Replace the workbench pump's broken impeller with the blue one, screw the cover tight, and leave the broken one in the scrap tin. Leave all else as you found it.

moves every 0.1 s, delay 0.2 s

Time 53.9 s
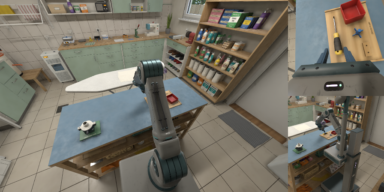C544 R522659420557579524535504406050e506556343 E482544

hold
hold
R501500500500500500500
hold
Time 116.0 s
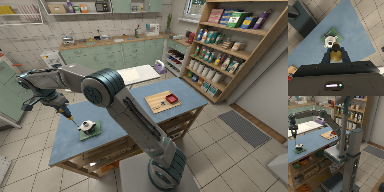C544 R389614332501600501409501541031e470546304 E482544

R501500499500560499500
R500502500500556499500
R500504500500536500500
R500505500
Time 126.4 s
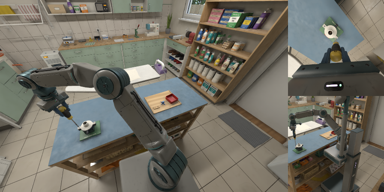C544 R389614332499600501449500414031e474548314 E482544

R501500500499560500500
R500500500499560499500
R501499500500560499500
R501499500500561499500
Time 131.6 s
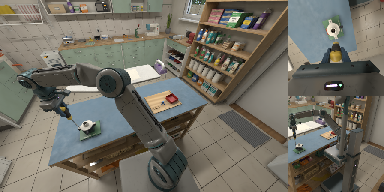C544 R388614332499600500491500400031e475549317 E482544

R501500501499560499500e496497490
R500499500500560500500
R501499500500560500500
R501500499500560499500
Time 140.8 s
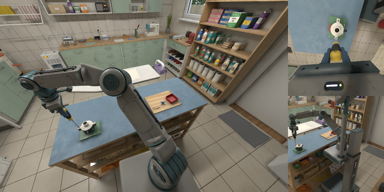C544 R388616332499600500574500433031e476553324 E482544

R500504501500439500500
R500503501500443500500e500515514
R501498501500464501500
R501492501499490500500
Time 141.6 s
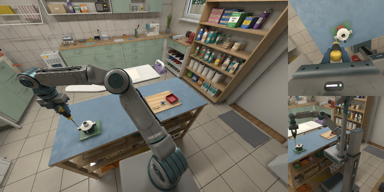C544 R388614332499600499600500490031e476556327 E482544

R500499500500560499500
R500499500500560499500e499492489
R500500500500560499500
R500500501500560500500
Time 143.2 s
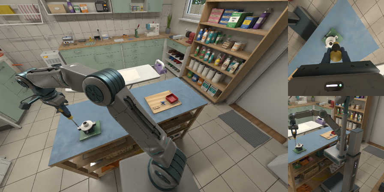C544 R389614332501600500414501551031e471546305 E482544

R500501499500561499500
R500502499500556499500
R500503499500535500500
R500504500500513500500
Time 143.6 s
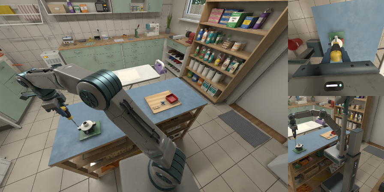C544 R389614332502600499484501599031e469545301 E482544

R501505501
R500504500
hold
hold
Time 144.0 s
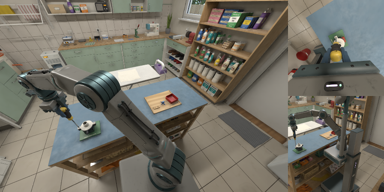C544 R389615332501600499496501600031e469545301 E482544

R500503500500477500500
R501503500500453500500
R501502501500443500500
R501502501500443500500
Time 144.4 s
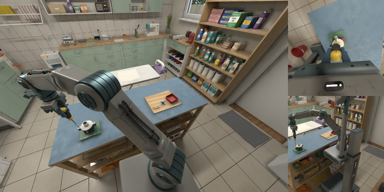C544 R389615332501600500464500593031e470545302 E482544

R500503501500443500500e504503514
R500503501500443500500
R500503501500442500500
R500503501500442500500
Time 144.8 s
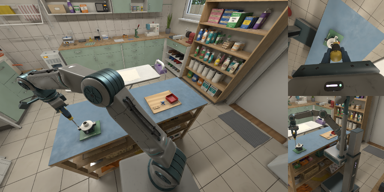C544 R389615332501600501407500536031e471546307 E482544

R500503501500443500500
R500503501500443500500
R500503501500442500500
R500503500500442500500e504506515
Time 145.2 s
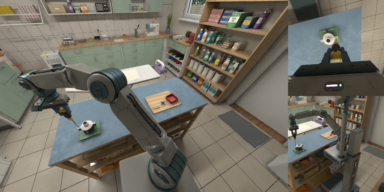C544 R389615332500600501411500455031e473547311 E482544

R500503500500443500500
R500503500500443500500
R500503500500442500500
R500503500500442501500
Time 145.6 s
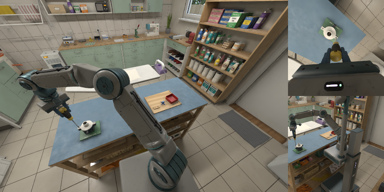C544 R388616332499600501474500403031e474549317 E482544

R500503501500443501500e503509516
R500503500500443501500
R500503500500442500500
R501503500500442501500
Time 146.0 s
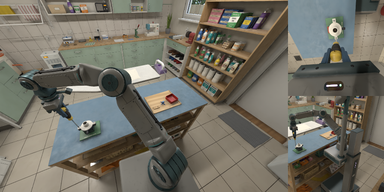C544 R388616332499600500555500416031e475552322 E482544

R501503500500443501500
R501503501500443501500e501513515
R500503501500442500500
R500503501500442500500
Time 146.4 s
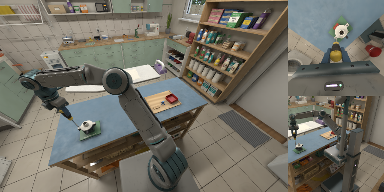C544 R388615332499600499599501485031e476556327 E482544

R501503501500443501500
R501503501500443501500
R501503501500442500500e499514513
R501503501500446500500
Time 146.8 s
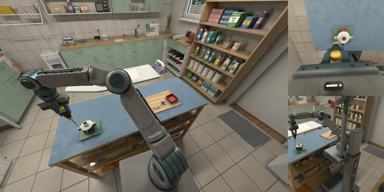C544 R389615332500600499577501563031e476560331 E482544

R501503501499466500500
R501503501499487500500
hold
hold
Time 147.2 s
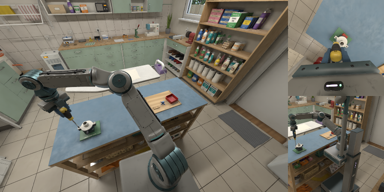C544 R389616332500600499536501593031e476564334 E482544

R500502501
R500500501
R501495501
R501489501
R503484506501502499500
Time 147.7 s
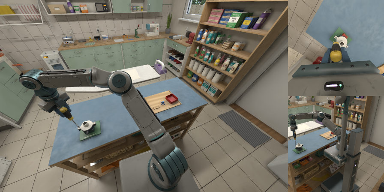C544 R389616332501600499536501593031e476564334 E482544

R505483514501506498500
R508485527502510497500
R511487538503514496500
R515492547504517495500
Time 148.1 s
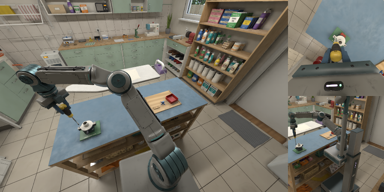C544 R390609337503600500541499591031e475563333 E482544

R519496551504519494500
R522498552505520494500
R524499551505520495500
R526501548506520495500e501510508
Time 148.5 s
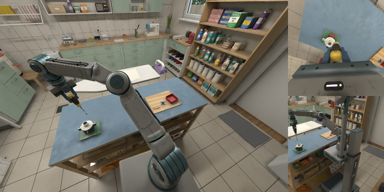C544 R397606357511599503563491577031e474565333 E482544

R529502547506520495500
R531502546507519495500
R533502545507519495500
R536502543508520495500
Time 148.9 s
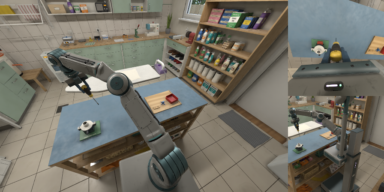C544 R409606377519598507582480554031e475568337 E482544

R538503541508520495500
R540502538508519496500
R542503537509518496500
R545503535509518496500e523498513
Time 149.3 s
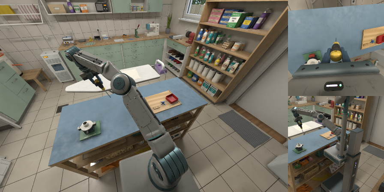C544 R425607395529595510592470525031e479570341 E482544

R546503532509518497500e525497514
R546503530510518497500
R547503527510518497500
R548503524510517497500
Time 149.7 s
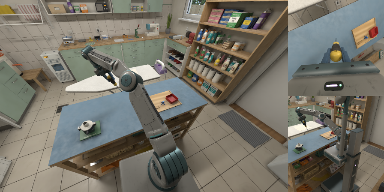C544 R444609410536592514593464495031e490568346 E482544

R551503523511517497500
R552504521511517497500
R553504518511517498500e532490503
R553504515511516498500e533489501
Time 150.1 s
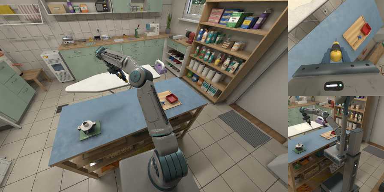C544 R468611421546587518585463462031e502563348 E482544

R554503513512516498500e531487498
R554504510512516498500e530486495
R554505508512515498500e529486493
R554506506512514499500e527487492
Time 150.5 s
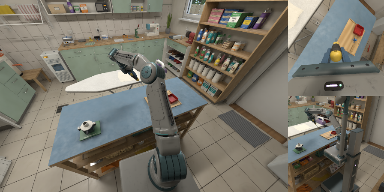C544 R488613427552583521574469440031e516558347 E482544

R552508503512514499500e525488491
R550514500511513499500e523490492
R548521499511512499500e521493494
R547527498511512499500e520495495
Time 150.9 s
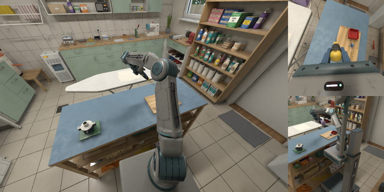C544 R511616428558578524558480421031e527553344 E482544

R544530496511511499500e518498497
R539531495509510499500
R533530496508508499500
R523528497506505499500
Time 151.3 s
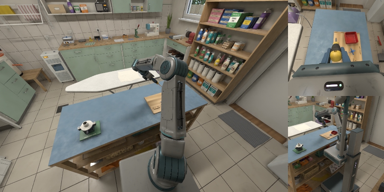C544 R532630427564573526543494410031e535552342 E482544

R513526498503503500500
R505523499
R502520500
R500513500
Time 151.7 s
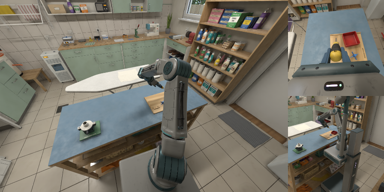C544 R539640426565571526538500407031e537555345 E482544

R499508499
hold
R500501500
hold
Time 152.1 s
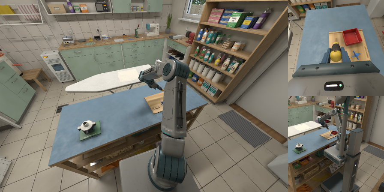C544 R539645426565571526538499407031e536556346 E482544

hold
R500501500500500500505
R499503499
R496508498
R493513497
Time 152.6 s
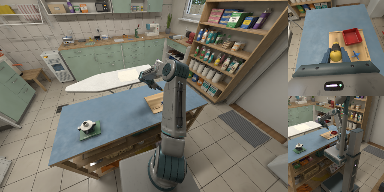C544 R539645426566570526538500407031e536557346 E482544

R490518496499501501505e499510508
R488522495
R487524494500500501500
R488524495500500501505
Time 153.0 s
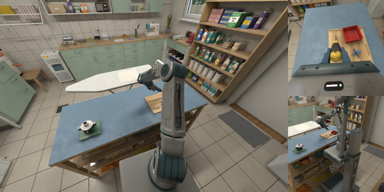C544 R536651425566570526537499407032e534560349 E482544

R489524496
R491524496
R493523497
R495520497
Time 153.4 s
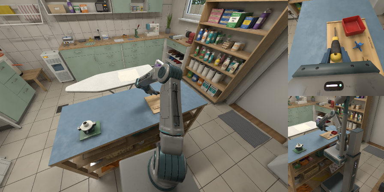C544 R531661423566570526537500407032e531565353 E482544

R496516498
R497513498e501509505
R498509499
R499506500
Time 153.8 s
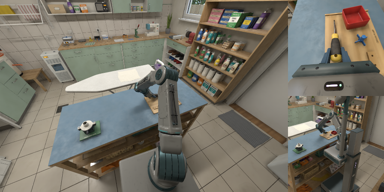C544 R529669422566570526537500407032e530570355 E482544

R499504500
hold
R500501500
hold
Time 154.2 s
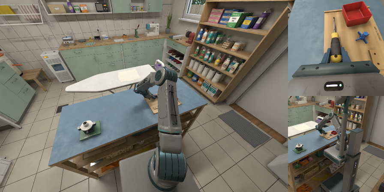C544 R528671422566570526537500407032e529571356 E482544

hold
R500500500500500501519
hold
hold
hold
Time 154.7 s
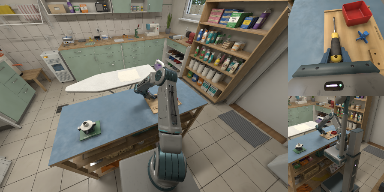C544 R528671422566570526537500407050e530571356 E482544

R500498500
R500494500
R499487500
R498480499499499500500
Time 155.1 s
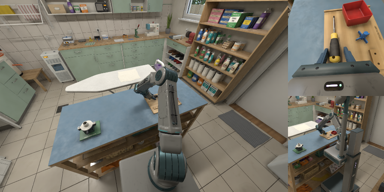C544 R528671422566571526537500407050e530570356 E482544

R493475498498497501500
R485473496497494502500
R474474494496491502500e500482488
R465477491495487503500
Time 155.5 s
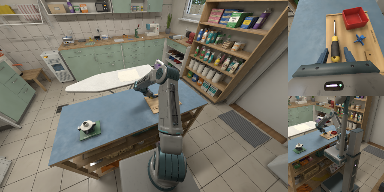C544 R526662421564572527540499408050e530563351 E482544

R459480490493485504500
R455480488492484505500
R454481488493484505500
R455482488493484505500e497490492
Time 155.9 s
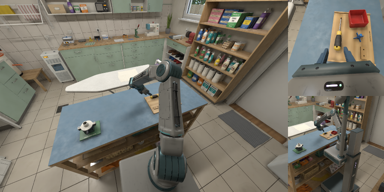C544 R508651417553578533560493420050e528556346 E482544

R456485487493484505500e498493494
R457488485494483504500e497493494
R456491482495482504500e496493494
R457495479496482504500e496494495
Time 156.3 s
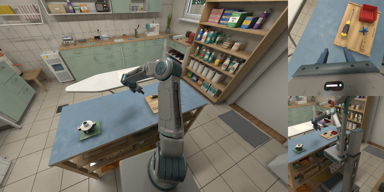C544 R491645412541584535576491435050e526552343 E482544

R459499478497482504500e496496496
R460500478497482504500
R459500477497482504500
R459500477497482504500
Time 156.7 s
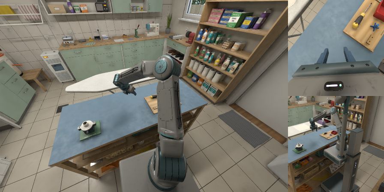C544 R473644403526588540591492459050e524550341 E482544

R460500475497482504500
R463500474498482504500e496500500
R464500473500482504500e496500499
R465500471501482503500e494498498
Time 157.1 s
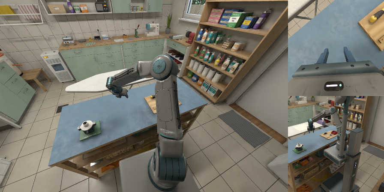C544 R456644393510591541599496485050e522549340 E482544

R465499469502482503500e493497496
R467499468502482504500e493497497
R468500468501482504500
R467500468501482503500
